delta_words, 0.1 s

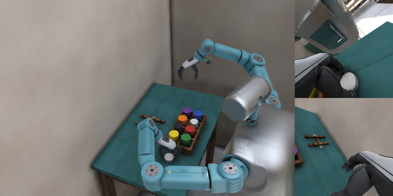R 176 961 1386, 0 100 0, -100 0 7, 70, tips 15 4 124, 21 89 126, 4 90 125. L 24 1132 928, 0 100 0, -99 0 14, 49, tips 15 -15 124, 21 -79 125, 4 -79 125. Base. Camera 2004, -5 62 78, 100 8 0

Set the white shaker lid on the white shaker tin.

R right 0t500501500i500500500m500500500 L down 6 tipaway 0 close 7t500497500i500503500m500505500 B500500500
